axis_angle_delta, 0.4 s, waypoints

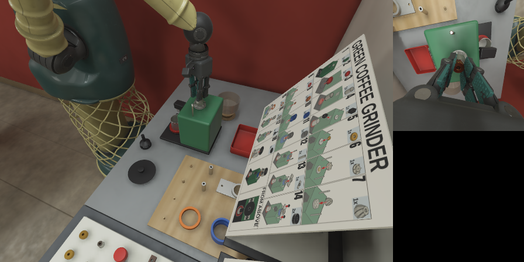R 649 -143 1013, 1 0 -100, -89 46 -1, 19. Camera 879 -715 1491, -26 61 -75, 93 37 -2

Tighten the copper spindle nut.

position: -0.1 0.0 0.2; rotation: 0.12 0.08 -0.99 0.1; gripper: 3.2
